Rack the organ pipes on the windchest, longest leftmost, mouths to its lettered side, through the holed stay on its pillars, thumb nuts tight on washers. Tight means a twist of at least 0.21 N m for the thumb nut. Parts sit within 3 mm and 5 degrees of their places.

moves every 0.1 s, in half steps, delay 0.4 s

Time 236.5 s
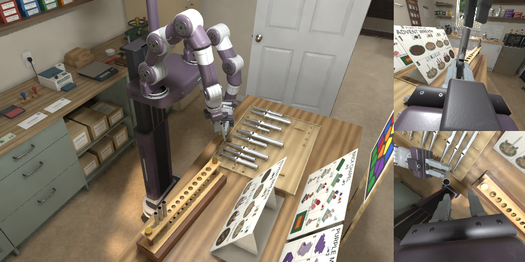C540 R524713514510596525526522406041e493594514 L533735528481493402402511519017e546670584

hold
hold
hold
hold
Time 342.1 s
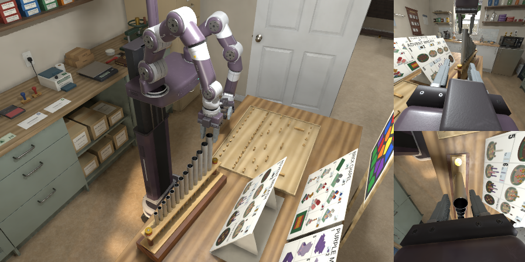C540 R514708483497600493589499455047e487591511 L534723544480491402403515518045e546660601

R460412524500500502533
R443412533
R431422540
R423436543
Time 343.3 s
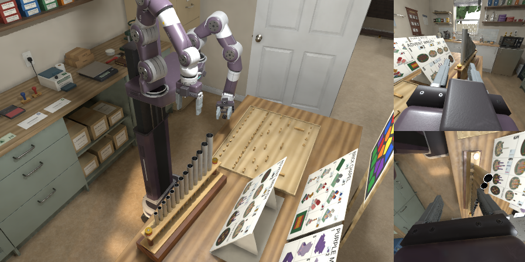C540 R492679495497600493589499455080e457575535 L534723544480491402403515518045e546660601

R495512468490490497500
R491524443483480493500
R489532423477472492500
R488542413473464490500
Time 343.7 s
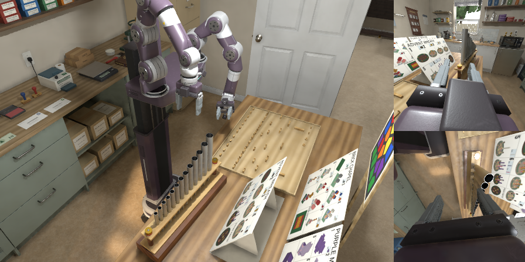C540 R492680494497600492590499456080e457575534 L534723544480491402403515518045e546660601

R488550413471458488500
R481558419471452488500
R474564430471450490500
R461570445471452494500
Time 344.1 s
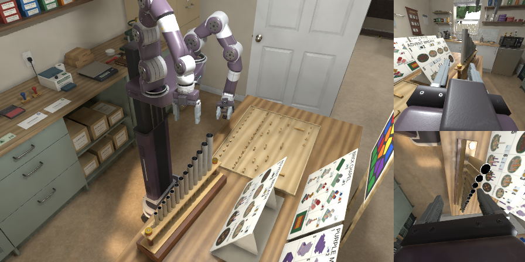C540 R491687480505598479596489474080e460577528 L534723544480491402403515518045e546660601

R450574458472456498500
R437576473468462505500
R431576490471468511500e464578437
R432570506473474514500
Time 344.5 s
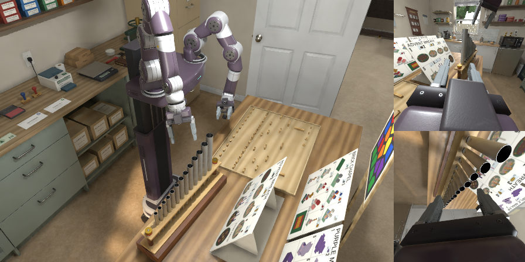C540 R486701465522592466597481512080e464583508 L534723544480491402403515518045e546660601

R439562513477480514500 L500498502498500500500
R451544516483488512500 L500498502
R467528513489494509500
R483512510
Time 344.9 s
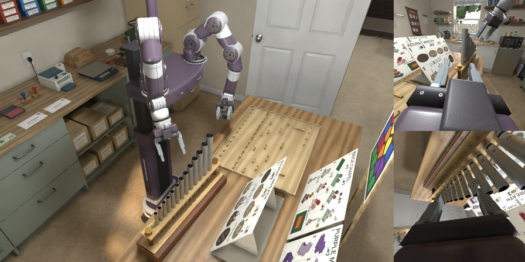C540 R474717462527585455592490538080e457599494 L534723544480491402403515518045e546660601

hold
hold
hold
hold
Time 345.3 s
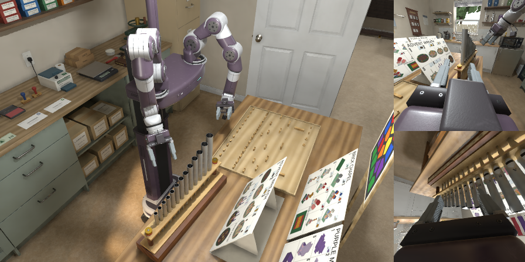C540 R467724464526583450590499544080e452606490 L534723544480490402403515518045e546660601

hold
hold
hold
hold
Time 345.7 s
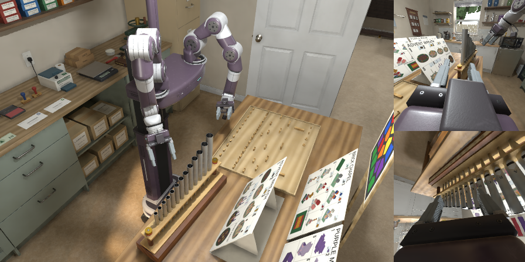C540 R467724464525583450590499544080e452607489 L534723544480490402403515518045e546660601

hold
hold
hold
hold
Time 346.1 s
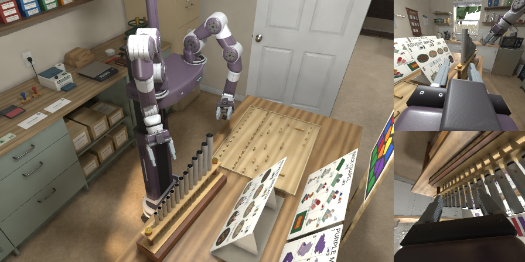C540 R467724464525583450590499544080e452607489 L534723544480490402403515518045e546660601

hold
hold
hold
hold
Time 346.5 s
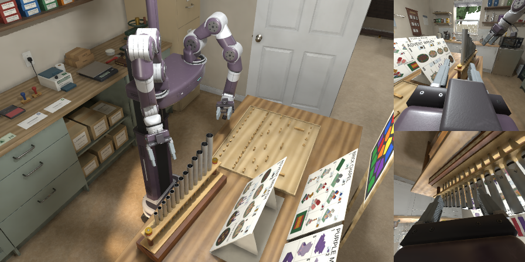C540 R467724464525583450590499544080e452607489 L534723544480490402403515518045e546660601

done
